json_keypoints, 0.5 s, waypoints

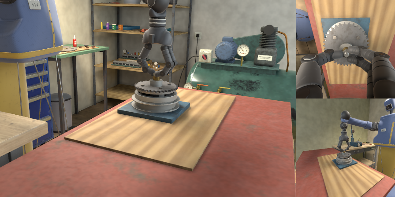R 793 -231 147, 0 0 -100, 97 -23 0, 9, tips 0 -18 159, 15 14 160, -15 14 161. Camera 1045 -1259 374, -25 92 -29, 96 27 3
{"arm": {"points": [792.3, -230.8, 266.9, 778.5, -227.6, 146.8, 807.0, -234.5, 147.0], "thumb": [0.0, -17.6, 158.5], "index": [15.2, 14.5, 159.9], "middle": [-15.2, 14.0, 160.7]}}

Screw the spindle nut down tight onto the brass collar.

{"arm": {"points": [792.3, -231.4, 267.5, 772.1, -231.2, 147.5, 812.8, -231.8, 147.6], "thumb": [0.0, -23.8, 158.6], "index": [15.2, 21.0, 160.1], "middle": [-15.2, 21.8, 160.9]}}
